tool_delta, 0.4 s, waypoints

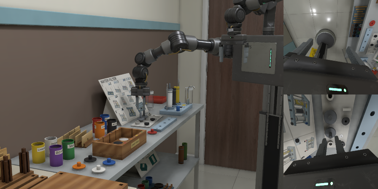R -6 428 2034, 1 100 1, 99 -1 -11, 26. L 437 121 1660, 0 100 0, -79 0 62, 110. Base. Camera 528, 0 17 99, 100 0 0

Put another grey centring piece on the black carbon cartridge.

R499498541501499500500 L499500500 B500500500
